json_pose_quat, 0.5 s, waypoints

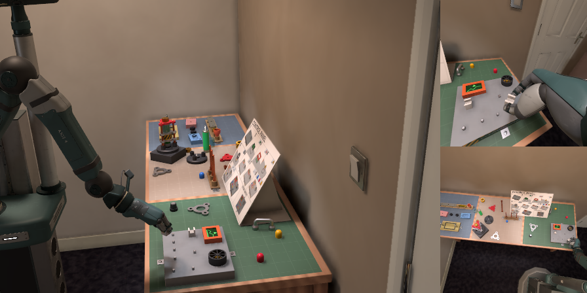R 89 520 126, -39 36 -84, 68 74 0, 6, tips 15 32 124, 15 63 125, 7 45 63. Base. Camera 1345 601 867, -93 7 -36, 9 100 -4
{"arm": {"position": [0.089, 0.520, 0.126], "rotation": [0.260, -0.349, -0.894, -0.102], "gripper": 0.006, "thumb": [0.015, 0.032, 0.124], "index": [0.015, 0.063, 0.125], "middle": [0.007, 0.045, 0.063]}, "base": [0.000, 0.000, 0.000]}

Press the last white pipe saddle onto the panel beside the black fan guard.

{"arm": {"rotation": [0.261, -0.349, -0.894, -0.102], "gripper": 0.000, "thumb": [0.019, 0.063, 0.110], "index": [0.021, 0.032, 0.111], "middle": [0.007, 0.044, 0.064]}, "base": [0.138, 0.018, 0.265]}
